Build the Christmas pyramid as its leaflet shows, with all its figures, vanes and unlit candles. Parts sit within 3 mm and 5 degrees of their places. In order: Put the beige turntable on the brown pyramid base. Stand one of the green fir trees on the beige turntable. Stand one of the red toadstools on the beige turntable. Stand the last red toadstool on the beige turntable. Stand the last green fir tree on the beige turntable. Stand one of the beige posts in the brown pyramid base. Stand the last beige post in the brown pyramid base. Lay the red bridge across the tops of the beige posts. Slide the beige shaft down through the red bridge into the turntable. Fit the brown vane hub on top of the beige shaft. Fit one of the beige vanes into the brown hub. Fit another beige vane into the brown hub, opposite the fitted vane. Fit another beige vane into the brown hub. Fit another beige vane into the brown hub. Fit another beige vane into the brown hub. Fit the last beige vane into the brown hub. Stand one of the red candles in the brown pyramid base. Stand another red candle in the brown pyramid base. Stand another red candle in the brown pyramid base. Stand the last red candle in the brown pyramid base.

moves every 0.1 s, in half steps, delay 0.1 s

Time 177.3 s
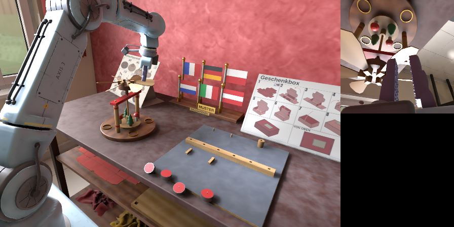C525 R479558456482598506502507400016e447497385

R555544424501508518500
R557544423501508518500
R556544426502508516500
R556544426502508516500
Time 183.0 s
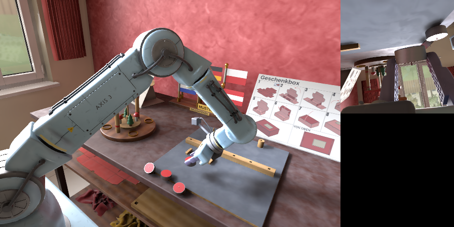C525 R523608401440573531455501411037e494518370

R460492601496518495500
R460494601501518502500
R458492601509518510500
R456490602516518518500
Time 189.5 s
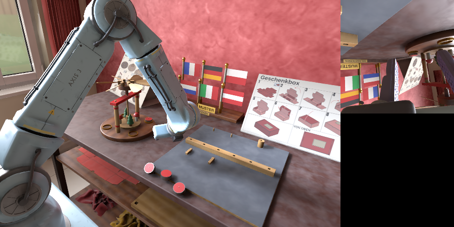C525 R506605422485573566404505472050e468501378

R524508395498522494500
R523508393501522496500
R526508397501522496500e519496465
R526508397503522495500
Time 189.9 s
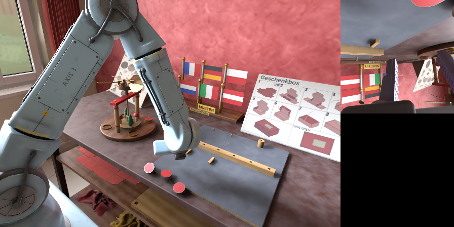C525 R511606399499573568401509489050e472498368

R524510395503522495500
R524510395503522495500
R522510404503520495500
R516518433503514497500
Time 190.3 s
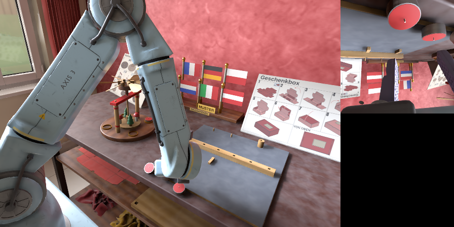C525 R517608376513571569401513506050e478498359

R509528466501508498500
R505522488
hold
R500500500
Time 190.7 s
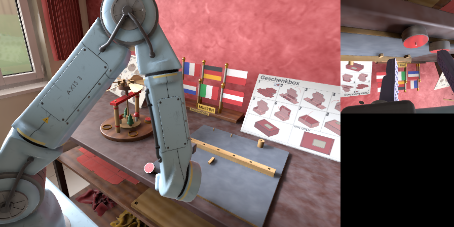C525 R518613369518570569402515511050e484502355

hold
R498502501
R496510507
R494518514
R497524520
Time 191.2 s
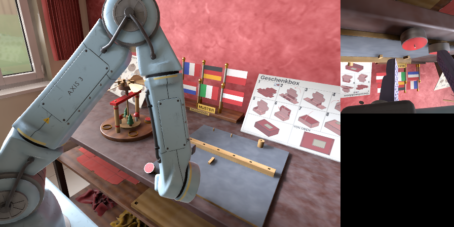C525 R518614370518571569402514511050e485503356

R500526521
R499524519
R498516513
R500508506
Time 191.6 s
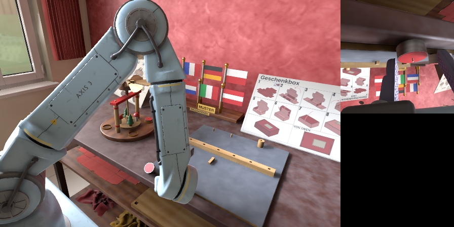C525 R517619374518570569402514511050e488507360

hold
R500500500
hold
R500500500500500500486
hold
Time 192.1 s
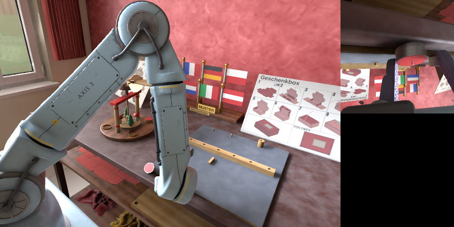C525 R517620375518570569402514511050e489508361

hold
hold
R500500500500500500497
hold
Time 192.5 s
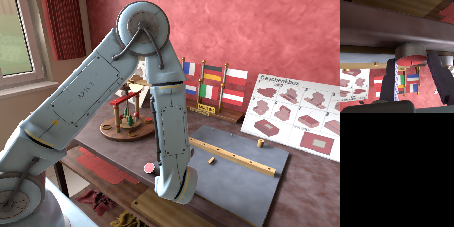C525 R517620375518570569402514511037e489508361

R500496500
R500480500
R497462503
R489446520499498502500
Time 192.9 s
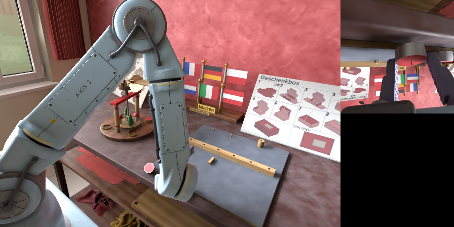C525 R517617375518571569402515511037e487506360

R481440543497494503500
R467458568495488504500
R458482585491486505500
R454492594489484505500
